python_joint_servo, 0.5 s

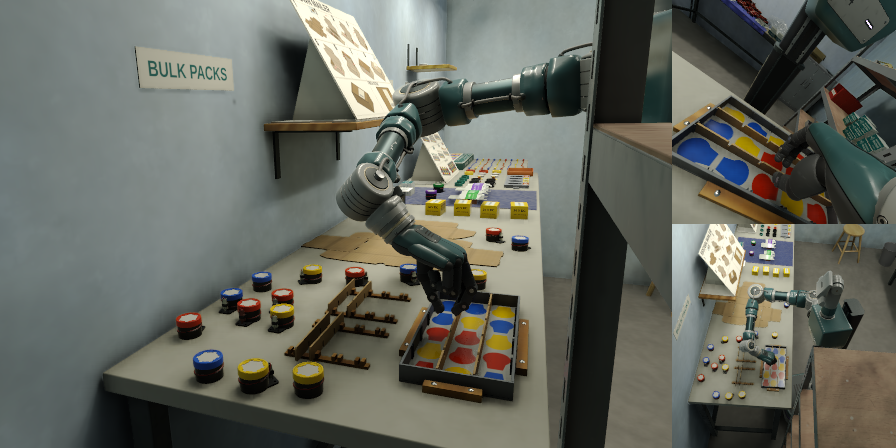R joints 84 28 -111 99 -52 74 75, 339 -9 54, -14 3 -99, -94 29 15, 12, tips 15 33 124, 24 60 126, 6 60 125, -10 41 60, -22 40 55. Torso joints 694. Base. Camera 427 739 367, 11 -97 -23, -99 -11 -3
arm.servo_j([1.472, 0.488, -1.932, 1.732, -0.904, 1.299, 1.315])
arm.gripper.move(0.012)
arm.move_thumb(0.015, 0.033, 0.124)
arm.move_index(0.024, 0.060, 0.126)
arm.move_middle(0.006, 0.060, 0.125)
arm.move_ring(-0.010, 0.041, 0.060)
arm.move_little(-0.022, 0.040, 0.055)
torso.move(0.694)
base.move(0.000, 0.000, 0.000)

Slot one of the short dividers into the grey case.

arm.servo_j([1.505, 0.542, -1.908, 1.423, -0.898, 1.560, 1.034])
arm.move_index(0.024, 0.061, 0.126)
arm.move_ring(-0.010, 0.040, 0.066)
arm.move_little(-0.021, 0.039, 0.060)
